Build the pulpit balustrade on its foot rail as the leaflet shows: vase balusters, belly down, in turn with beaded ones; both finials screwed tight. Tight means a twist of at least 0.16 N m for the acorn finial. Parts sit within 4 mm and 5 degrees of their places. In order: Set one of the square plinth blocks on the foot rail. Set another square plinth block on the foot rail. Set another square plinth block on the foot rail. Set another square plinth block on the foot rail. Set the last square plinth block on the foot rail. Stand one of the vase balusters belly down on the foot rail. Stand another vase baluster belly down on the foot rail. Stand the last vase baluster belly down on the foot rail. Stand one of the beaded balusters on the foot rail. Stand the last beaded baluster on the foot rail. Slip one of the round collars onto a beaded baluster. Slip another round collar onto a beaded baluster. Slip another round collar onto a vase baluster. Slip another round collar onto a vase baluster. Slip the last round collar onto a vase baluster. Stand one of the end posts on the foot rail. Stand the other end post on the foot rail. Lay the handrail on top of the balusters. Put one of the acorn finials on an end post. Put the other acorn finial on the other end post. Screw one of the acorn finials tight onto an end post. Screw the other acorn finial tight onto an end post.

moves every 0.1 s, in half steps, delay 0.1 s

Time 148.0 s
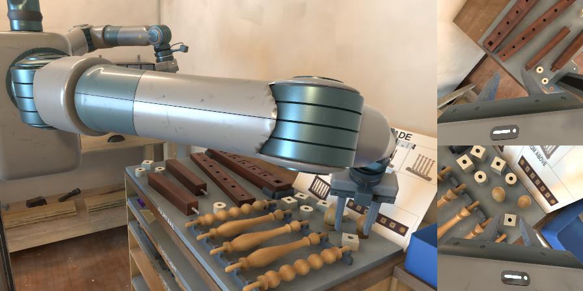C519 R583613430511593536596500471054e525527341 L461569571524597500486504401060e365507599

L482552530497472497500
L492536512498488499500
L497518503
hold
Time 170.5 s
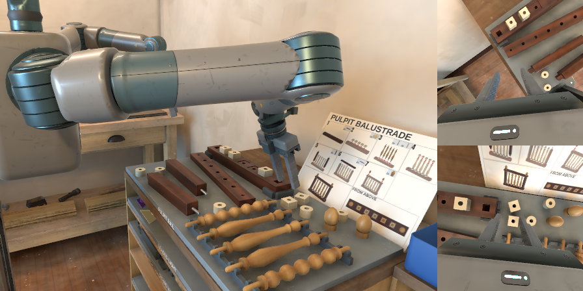C519 R555607482533593518549500413054e536515390 L457578578526597502508500400060e358506598

R502530486
R500514494
hold
hold
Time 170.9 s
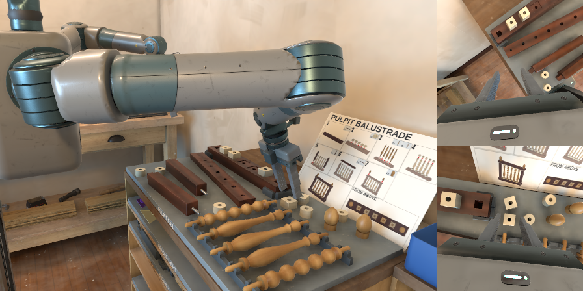C519 R556613479533593518549499413054e536518388 L458578578526597502508500400060e358506598

hold
R498516499
R498534499502502501500
R497548497
R497546497
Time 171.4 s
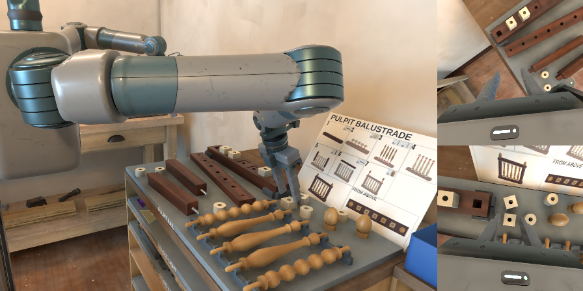C519 R556617479532593518549500413054e537520388 L457578578526597502508500400060e358506598

R498530499501500498500
hold
hold
R498498499500500500468
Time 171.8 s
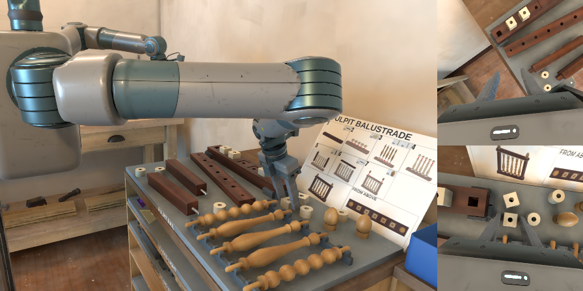C519 R556622479533593518548500412054e537524389 L458578578526597502508500400060e358506598

hold
R500498497
hold
hold
hold
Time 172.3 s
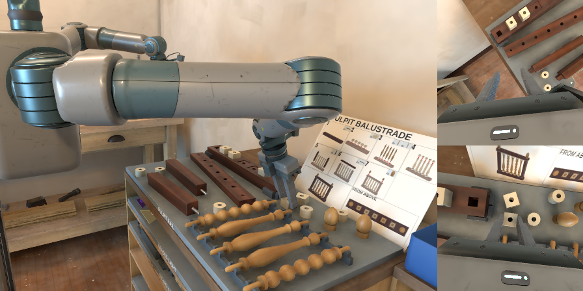C519 R556622479533593518548500412035e537524389 L458578578526597502508500400060e358506598

R498472499e499482504
R497446503e498466499
R493414515501500498500e496446507
R485404529
R482416540
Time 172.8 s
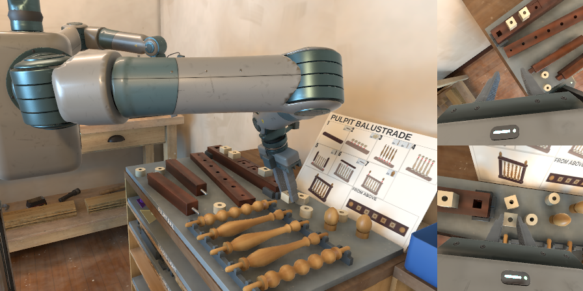C519 R556615480533593518548500412035e537519389 L458578578526597502508500400060e358506598

R479440546503500500500
R478458553
R472464566504498498500
R465464586504498498500e492486583
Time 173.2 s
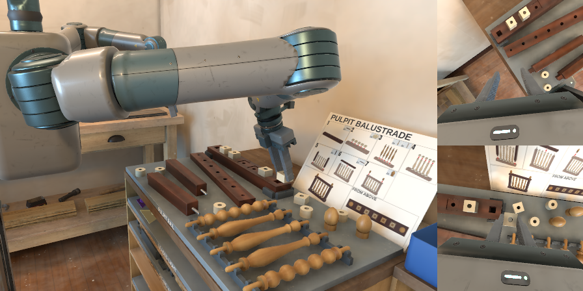C519 R553603488533592519548501412035e536513394 L457578578526597502508500400060e358506598

R457466608507498498500e489490596
R451474621507500498500e483494612
R450484623507500498500e479504614
R455494614507498498500e477512607
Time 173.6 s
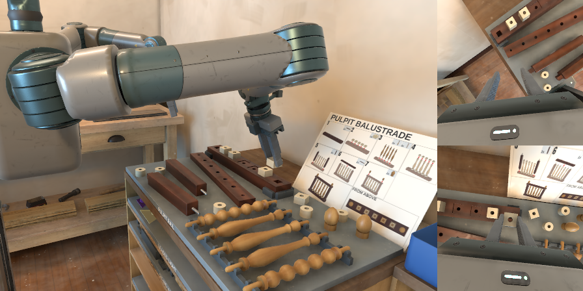C519 R546598505534592522549503413035e534510409 L457578578526597502508500400060e358506598

R461504598507498498500e478520590
R469510576e480518572
R474516557507500498500
R478532550
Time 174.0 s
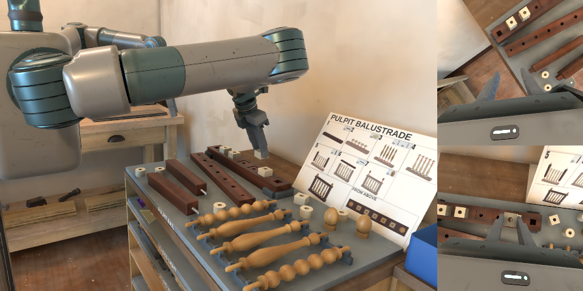C519 R539598523534591525549505413035e530512426 L457578578526597502508500400060e358506598

R481552544
R484560534
R491554519
R496536505
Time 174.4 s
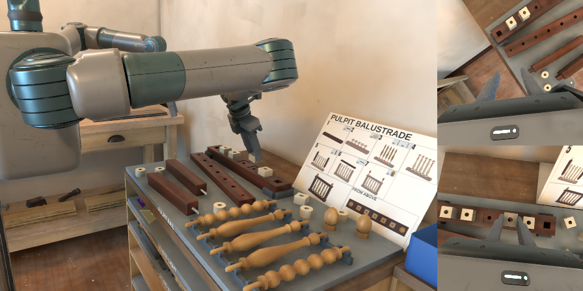C519 R535606532535590527549507413035e527518434 L457578578526597502508500400060e358506598

hold
hold
hold
hold
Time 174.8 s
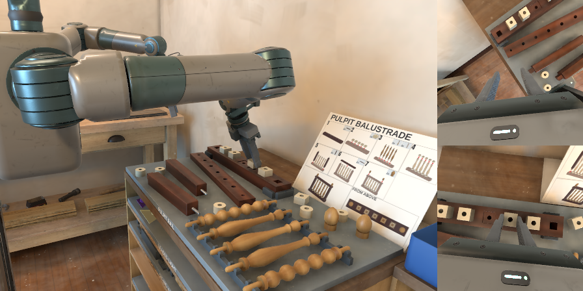C519 R535610532535590527549507413035e527522435 L458578578526597502508500400060e358506598

R498502499
R497504497
R498508496501498498500
R498508496
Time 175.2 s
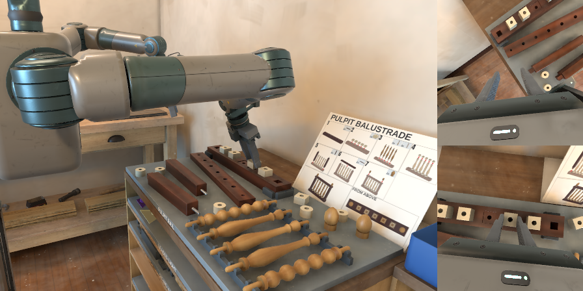C519 R535611533535590527550507413035e527522435 L457578578526597502508500400060e358506598

R499506492500500500500
R498504490497500500500
R498504490492500503500
R498504496486500504500
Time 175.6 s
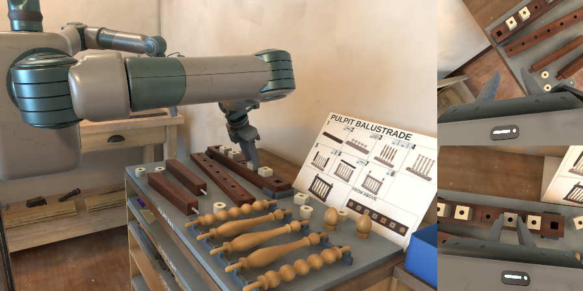C519 R535612532535590527550506414035e527523435 L457578578526597502508500400060e358506598

R497506497485500505500
R498506499487500502500
R498504499493500502500
hold
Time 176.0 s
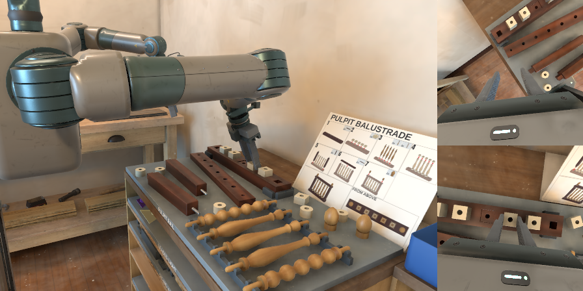C519 R535613532533592519550500413035e525523439 L457578578526597502508500400060e358506598

hold
hold
R498504496500500500512
hold
R500502497
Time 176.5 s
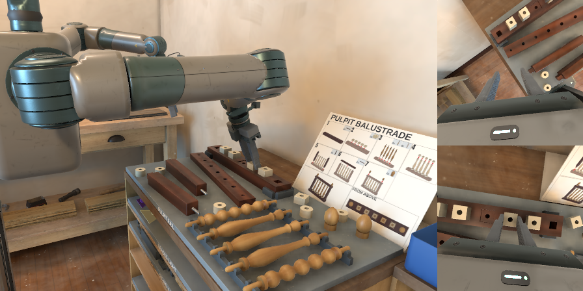C519 R535613532533593519550500413044e525523440 L457578578526597502508500400060e358506598

R500498497
R500494497
R501474496
R504452493500498500500e501468493
R513436479500496500500
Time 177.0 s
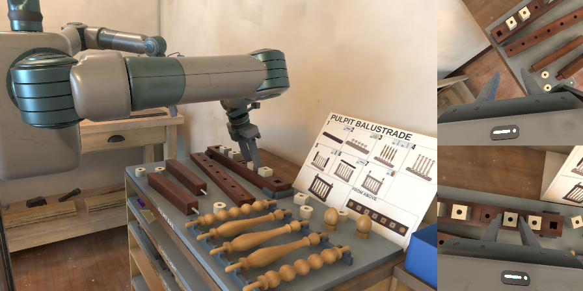C519 R534613532533593519550500413047e525522439 L458578578526597502508500400060e358506598

R521434463500492500503
R538450440500486500500
R554472419500480500500
R567492404500476500500
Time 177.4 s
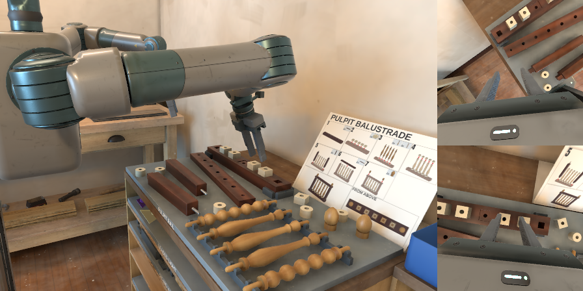C519 R538602527532593520554500416050e527515432 L457578578526597502508500400060e358506598

R570502397500472500500
R570508394500472500500e528508384
R569510393500472500500e522510382
R570510394500474500500e516512387
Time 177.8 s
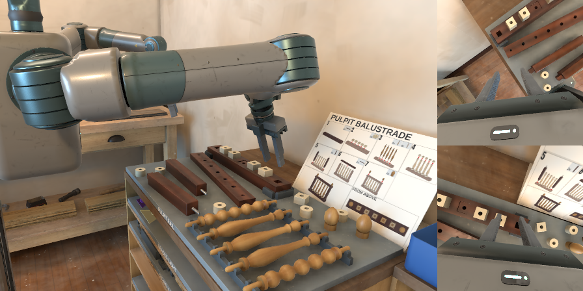C519 R550602511529593525566500425050e534515412 L458578578526597502508500400060e358506598

R569514396500474500500e510516390
R562526406500476500500
R552538421500480500500
R534548445500486500500
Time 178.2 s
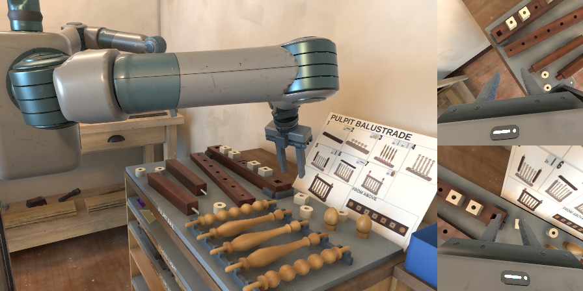C519 R562605493524593529577500437050e536517393 L457578578526597502508500400060e358506598

R519546469
R506532487
hold
R498504496500500500500
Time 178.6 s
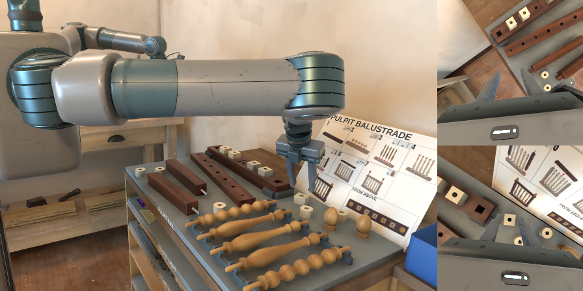C519 R567613486522593531581500442050e537522387 L458578578526597502508500400060e358506598

hold
R500498497
hold
hold
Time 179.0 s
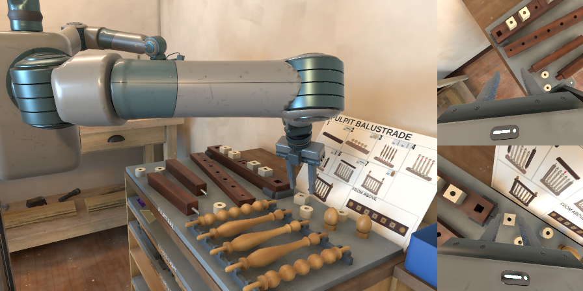C519 R567613486522593530581500442050e537523386 L457578578526597502508500400060e358506598

hold
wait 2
R497498500
hold
hold
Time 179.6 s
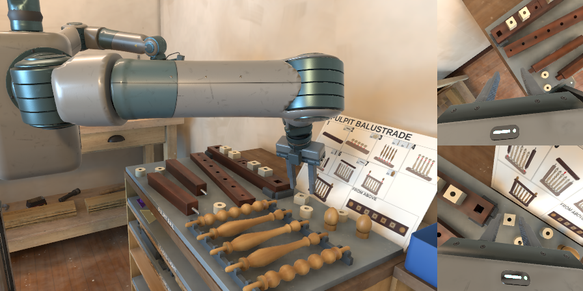C519 R567613486522593530581500442050e537523387 L458578578526597502508500400060e358506598

hold
hold
R497516497
R497534497
R497548497
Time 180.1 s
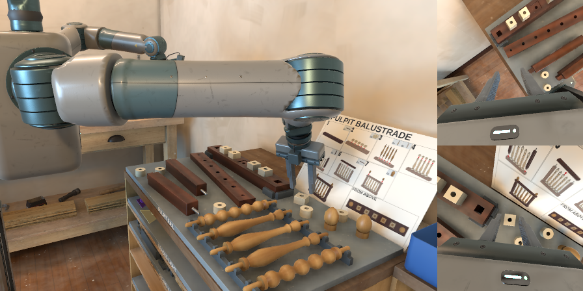C519 R567614487522593530581500442050e537523387 L457578578526597502508500400060e358506598

R498546499
R498530499
R498512499500500500500
R500502497
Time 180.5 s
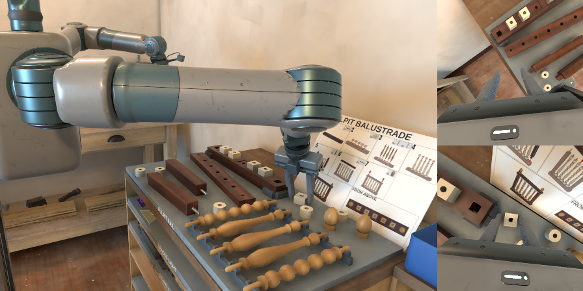C519 R567622487522593530581500442050e537528388 L458578578526597502508500400060e358506598

R500498497500500500472
R500498497e502498510
hold
hold
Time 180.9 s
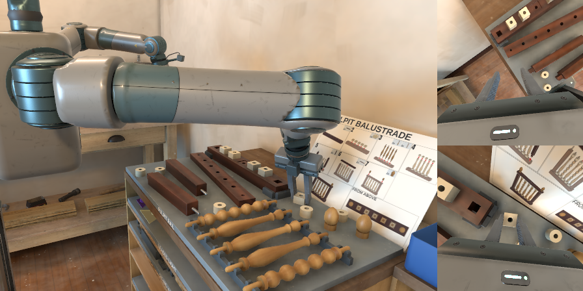C519 R567622487522593530581500442035e537528388 L457578578526597502508500400060e358506598

hold
hold
R497472500
R495444503
R486414517502504501500
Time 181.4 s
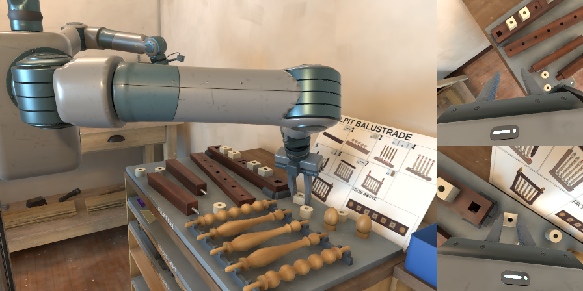C519 R567621487522593530581500442035e537527389 L458578578526597502508500400060e358506598

R475404532502508501500
R469418542502510501500e497452534
R467440548501510498500
R463460552503510500500
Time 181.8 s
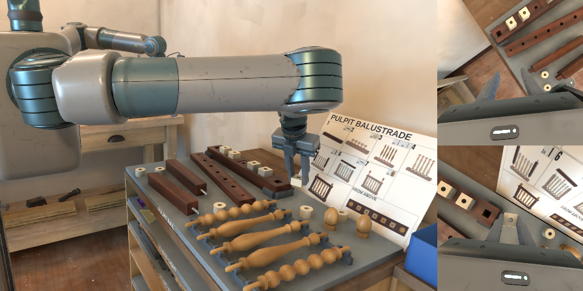C519 R564607491523593530579501439035e537519390 L457578578526597502508500400060e358506598

R458470558503512500500
R448470576504516501500
R435468594506518500500
R427470606504522498500e482484613
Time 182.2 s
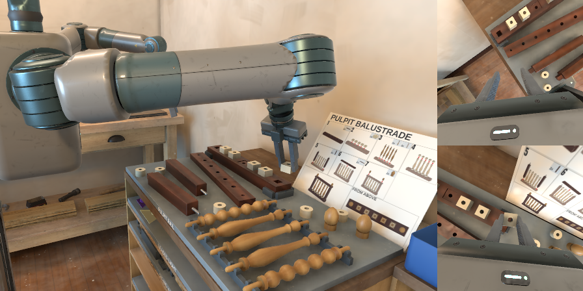C519 R557601502525592530574502433035e536515400 L458578578526597502508500400060e358506598

R423476614505522497500e474484625
R422486615507524498500
R425494612507522498500
R431502599506520500500
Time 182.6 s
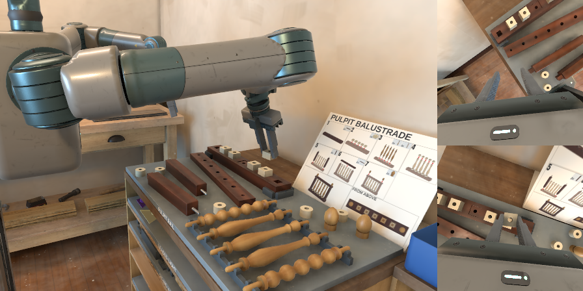C519 R544597521530591529565503424035e531512420 L457578578526597502508500400060e358506598

R441506584506516500500
R452510565506514500500
R461514554506512500500
R465530549503510500500e469524563
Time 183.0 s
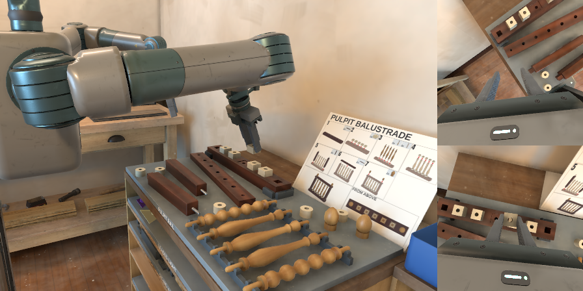C519 R533598537533590528556505417035e525515437 L457578578526597502508500400060e358506598

R465548549503510500500
R472560536
R482556521
R492536506503502500500
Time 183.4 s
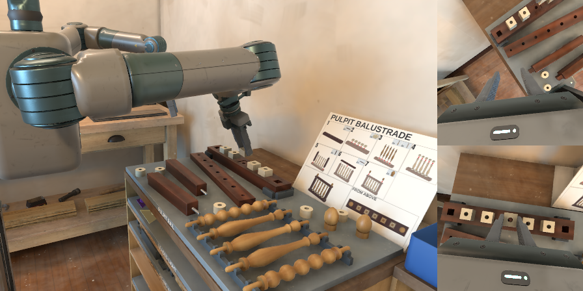C519 R527605546534590527551506414035e520520447 L457578578526597502508500400060e358506598

hold
hold
hold
hold
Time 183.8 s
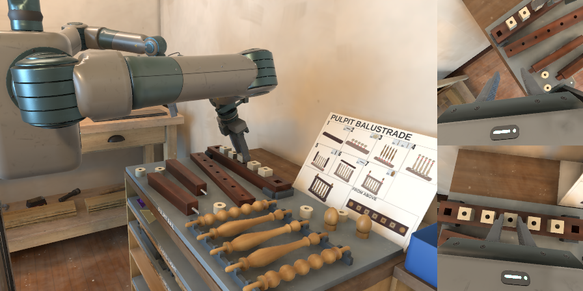C519 R526610547535590528550507414035e519523449 L458578578526597502508500400060e358505598

R500504497
R501508498
R500510497
R500508497
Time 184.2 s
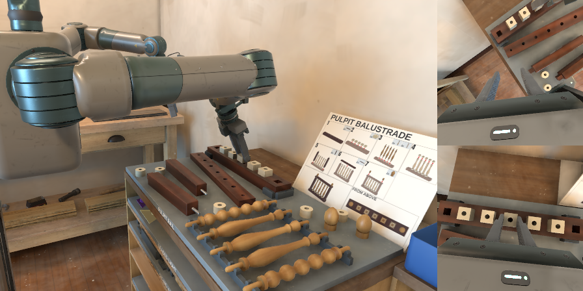C519 R526611547535590528550507414035e519524449 L457578578526597502508500400060e358506598

R498506493498500499500
R498504490497500500500
R498504490490502502500
R500506494486500504500
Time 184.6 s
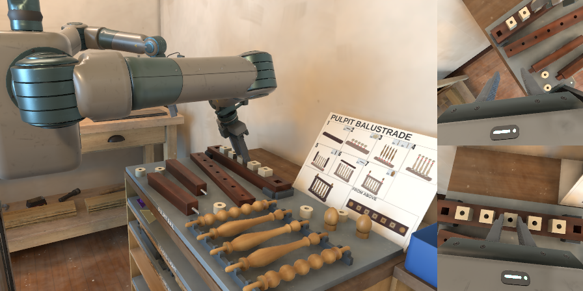C519 R526612547535590527550507414035e519524449 L457578578526597502508500400060e358506598

R498506499485500505500
R498506499489500504500
R498506499
R498504499497500500500
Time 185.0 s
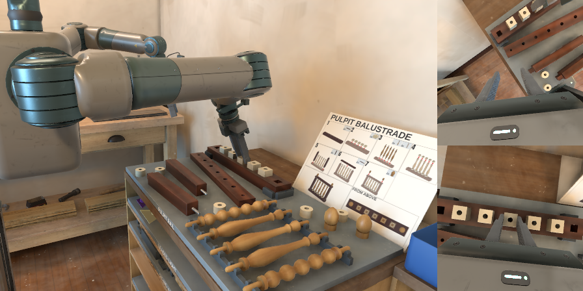C519 R527613546533593519550501413035e517525453 L457578578526597502508500400060e358506598

hold
hold
hold
R498504499500500500512
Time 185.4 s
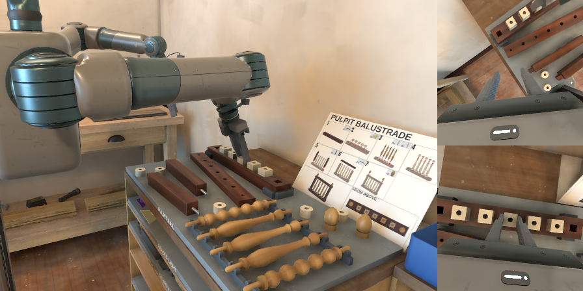C519 R527613546533593518550500413035e516525453 L457578578526597502508500400060e358506598

hold
hold
hold
R500496497
R500476494
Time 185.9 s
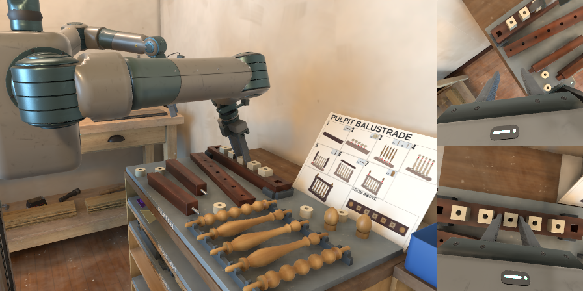C519 R526614547533593518550500413047e516525453 L457578578526597502508500400060e358506598

R501452490499500502500
R502432473499500504500
R505430451495500509497
R508446420493500515500
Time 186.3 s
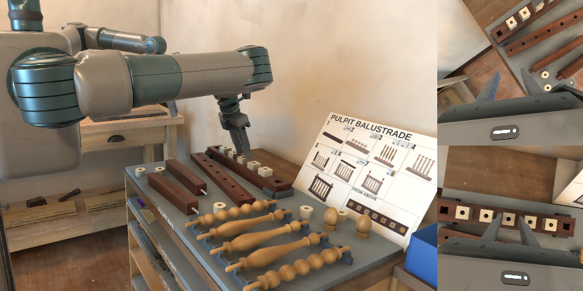C519 R527606544531593518550500413047e517521452 L457578578526597502508500400060e358506598

R511466396487500521500e540474426
R512486376486500525500e546486410
R513496366485500527500
R514500361484500528500
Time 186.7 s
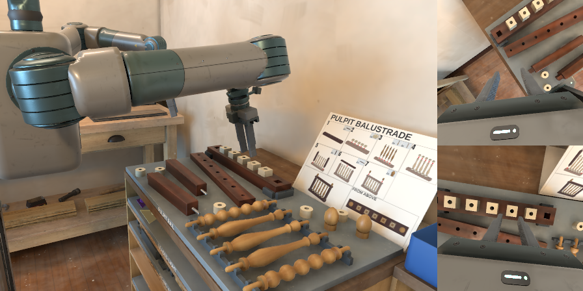C519 R529601527520597511550500413044e524515439 L458578578526597502508500400060e358505598

R514500361484500528500
R512500360484500528500
R512502360484500528500
R512502360484500528500
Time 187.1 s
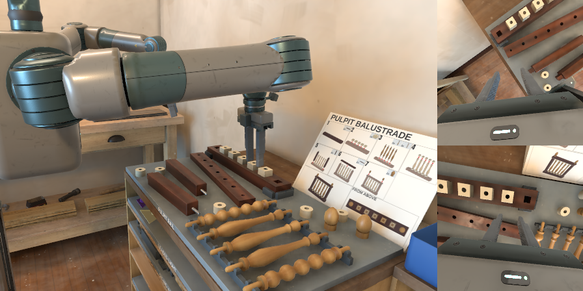C519 R532601504505600503550500413044e532516421 L457578578526597502508500400060e358506598

R514500359484500528500
R514500359484500528500
R512498360484500528500e509510413
R514498361484500528500e505508417
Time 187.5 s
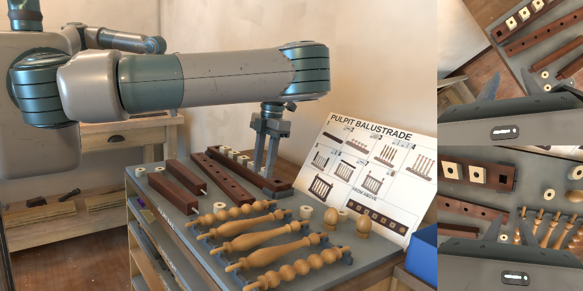C519 R535601480489599493550500413044e536518403 L458578578526597502508500400060e358506598

R514496361484500528500
R514498361484500528500
R514498361484500528500
R514496361484500528500
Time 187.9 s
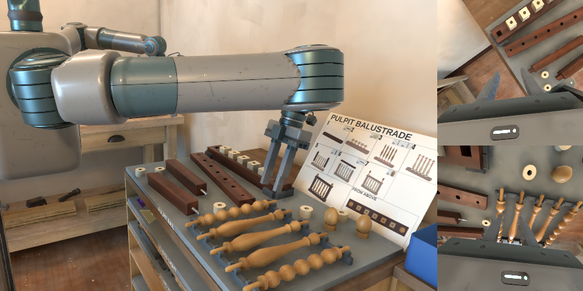C519 R538601457473595484550500413044e537519387 L457578578526597502508500400060e358506598

R514496361484500528500
R514496361484500528500
R513500366483500525500
R512512381486500522500e493514459
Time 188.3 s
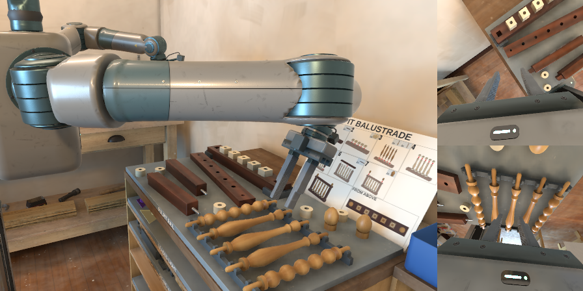C519 R541600433457587476550500413044e536522374 L458578578526597502508500400060e358506598

R510526403487500518500
R506538434491500513500
R501542462
R500532482
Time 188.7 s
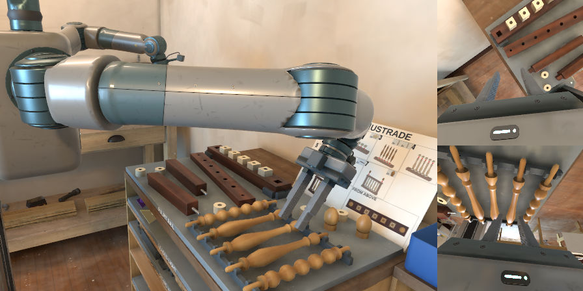C519 R543605417448580471550500413044e534525368 L458578578526597502508500400060e358506598

hold
hold
hold
R500516500
